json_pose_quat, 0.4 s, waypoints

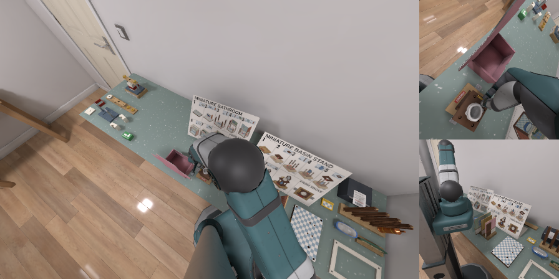R 39 457 115, 27 -39 -88, -37 80 -47, 0, tips 14 38 125, 17 51 126, 7 44 74. Base. Head 61 62. Camera -29 228 900, 22 40 -89, 87 -49 0
{"arm": {"position": [0.039, 0.457, 0.115], "rotation": [0.090, -0.219, 0.944, -0.229], "gripper": 0.000, "thumb": [0.014, 0.038, 0.125], "index": [0.017, 0.051, 0.126], "middle": [0.007, 0.044, 0.074]}, "base": [0.000, 0.000, 0.000], "head": [1.064, 1.090]}

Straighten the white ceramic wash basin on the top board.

{"arm": {"position": [0.040, 0.456, 0.108], "rotation": [0.091, -0.218, 0.944, -0.230], "thumb": [0.017, 0.051, 0.121], "index": [0.017, 0.048, 0.124], "middle": [0.007, 0.044, 0.071]}}
